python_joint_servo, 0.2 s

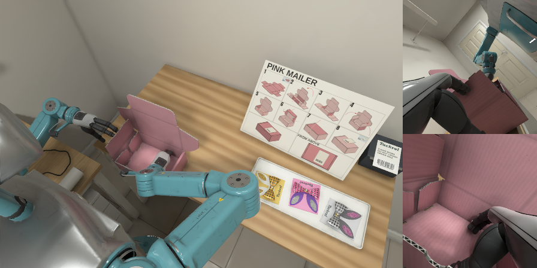R joints 85 20 -112 123 18 -77 124, 403 19 19, 3 31 -95, 100 4 5, 73, tips 16 2 124, 21 90 126, 5 90 125. L joints 8 35 10 108 114 -83 -67, 388 217 111, 8 -67 -74, -15 72 -67, 96, tips 15 12 123, 21 -103 125, 4 -106 125. Torso joints 262. Base. Camera 141 -369 873, 46 31 -83, 49 -87 -6
right.servo_j([1.480, 0.351, -1.963, 2.153, 0.319, -1.344, 2.159])
right.gripper.move(0.073)
right.move_thumb(0.016, 0.002, 0.124)
right.move_index(0.021, 0.090, 0.126)
right.move_middle(0.005, 0.090, 0.125)
left.servo_j([0.140, 0.619, 0.176, 1.879, 1.982, -1.443, -1.169])
left.gripper.move(0.096)
left.move_thumb(0.015, 0.012, 0.123)
left.move_index(0.021, -0.103, 0.125)
left.move_middle(0.004, -0.106, 0.125)
torso.move(0.262)
base.move(0.000, 0.000, 0.000)

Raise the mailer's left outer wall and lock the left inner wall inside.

right.servo_j([1.453, 0.340, -1.985, 2.130, 0.277, -1.344, 2.172])
right.gripper.move(0.071)
right.move_thumb(0.015, 0.005, 0.124)
right.move_middle(0.004, 0.089, 0.125)
left.servo_j([0.230, 0.594, 0.099, 1.825, 1.990, -1.488, -1.225])
left.move_thumb(0.015, 0.010, 0.124)
left.move_middle(0.004, -0.104, 0.125)
